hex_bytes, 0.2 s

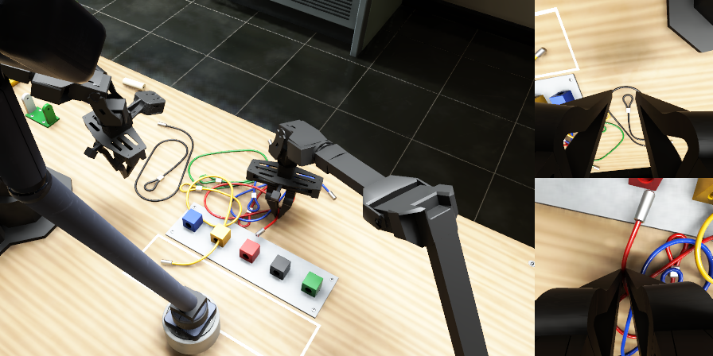R 53 869 660, -8 98 -17, -96 -3 29, 4. L -262 776 689, 1 100 1, -71 0 70, 27. Camera 893, 3 75 66, 100 -3 0

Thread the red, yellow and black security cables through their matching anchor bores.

81A80980C80181F7F5FFF80080080080080080098B
